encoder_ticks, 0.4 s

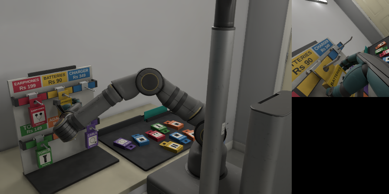R joints -40 45 19 82 77 -95 36, 542 284 299, 100 5 2, 5 -100 -1, 51, tips 13 7 105, 18 70 105, 3 71 105. Torso joints 580. Base. Camera -415 714 682, 70 -63 -34, -67 -75 0
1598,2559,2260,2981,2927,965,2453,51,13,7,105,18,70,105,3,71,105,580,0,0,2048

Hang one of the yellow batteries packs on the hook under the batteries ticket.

1599,2562,2259,2981,2926,965,2456,36,14,21,104,18,61,104,4,66,104,580,0,0,2048
